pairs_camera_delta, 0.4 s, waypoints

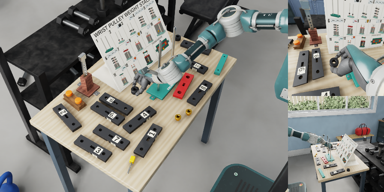R -35 -29 1414, -47 70 54, -34 -70 62, 18, tips 16 24 125, 15 69 125, 6 44 64, -10 42 56, -22 41 51. Base. Camera 1108, 0 -67 -75

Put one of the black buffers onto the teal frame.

position x=-18 y=-52 z=-83 rotation rx=-0.1 ry=-3.5 rz=-3.8 grip=-15 thumb thumb_x=+1 thumb_y=+8 thumb_z=-1 index index_x=+1 index_y=-9 index_z=-2 middle middle_x=+0 middle_y=+0 middle_z=+0 ring ring_x=+0 ring_y=+1 ring_z=+0 little little_x=+1 little_y=+0 little_z=+0 | base forward=+0 left=+0 turn_left=+0.0
